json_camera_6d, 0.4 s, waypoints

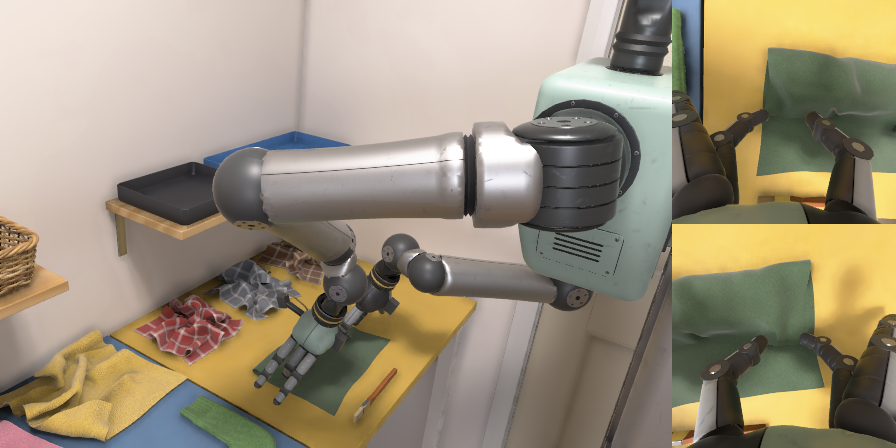R 33 224 1261, -41 72 57, 54 -31 78, 36, tips 0 -28 145, 23 101 130, 0 26 147, -23 100 131. L -74 273 1105, -39 74 55, 50 -34 80, 42, tips 0 35 145, 23 -101 130, 0 -25 146, -23 -102 130. Base. Camera 1549, 8 -91 -41
{"right": {"position": [0.033, 0.224, 1.261], "rotation": [-0.732, -0.628, 0.265, 0.545, -0.305, 0.781], "gripper": 0.036, "thumb": [0.000, -0.028, 0.145], "index": [0.023, 0.101, 0.130], "middle": [0.000, 0.026, 0.147], "ring": [-0.023, 0.100, 0.131]}, "left": {"position": [-0.074, 0.273, 1.105], "rotation": [-0.777, -0.583, 0.235, 0.496, -0.339, 0.800], "gripper": 0.042, "thumb": [0.000, 0.035, 0.145], "index": [0.023, -0.101, 0.130], "middle": [0.000, -0.025, 0.146], "ring": [-0.023, -0.102, 0.130]}, "base": [0.000, 0.000, 0.000]}

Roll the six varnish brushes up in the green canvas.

{"right": {"position": [0.032, 0.226, 1.261], "rotation": [-0.740, -0.612, 0.277, 0.545, -0.306, 0.781], "gripper": 0.037, "thumb": [0.000, -0.029, 0.145], "index": [0.023, 0.103, 0.130], "middle": [0.000, 0.026, 0.147], "ring": [-0.023, 0.103, 0.128]}, "left": {"position": [-0.076, 0.279, 1.111], "rotation": [-0.777, -0.584, 0.234, 0.496, -0.340, 0.799], "gripper": 0.037, "thumb": [0.000, 0.028, 0.145], "index": [0.023, -0.103, 0.129], "middle": [0.000, -0.026, 0.146], "ring": [-0.023, -0.103, 0.129]}, "base": [0.000, 0.000, 0.000]}
